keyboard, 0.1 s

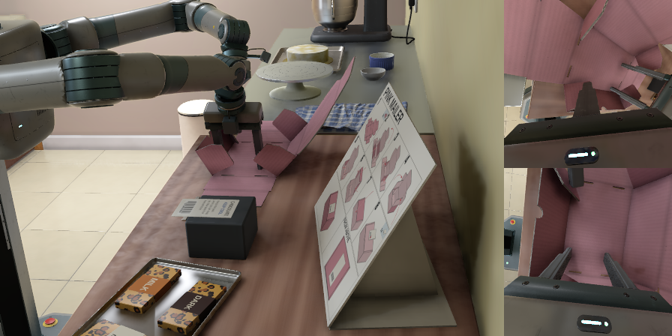R -62 601 1504, 7 95 31, 98 0 -20, 79. L -75 564 1654, -3 86 -50, 33 -47 -82, 0. Base. Camera 619, -2 38 93, 100 6 0

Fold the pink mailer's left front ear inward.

L> d6 r1 w17
